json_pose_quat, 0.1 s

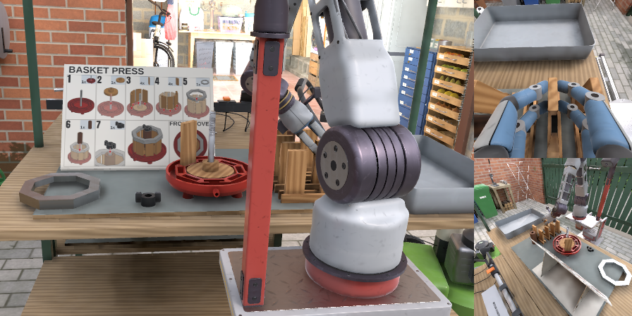R 709 -81 128, 2 -71 -71, -100 -1 -1, 7, tips 19 -11 146, 18 12 146, -18 12 146, -18 -12 146. Base. Camera -410 334 472, 94 -16 -31, -16 -99 5
{"arm": {"position": [0.709, -0.081, 0.128], "rotation": [0.264, 0.656, -0.650, 0.277], "gripper": 0.007, "thumb": [0.019, -0.011, 0.146], "index": [0.018, 0.012, 0.146], "middle": [-0.018, 0.012, 0.146], "ring": [-0.018, -0.012, 0.146]}, "base": [0.000, 0.000, 0.000]}

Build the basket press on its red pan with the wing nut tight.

{"arm": {"position": [0.708, -0.082, 0.157], "rotation": [0.262, 0.662, -0.644, 0.280], "gripper": 0.000, "thumb": [0.019, 0.019, 0.126], "index": [0.018, -0.031, 0.114], "middle": [-0.018, -0.030, 0.115], "ring": [-0.018, 0.030, 0.115]}}
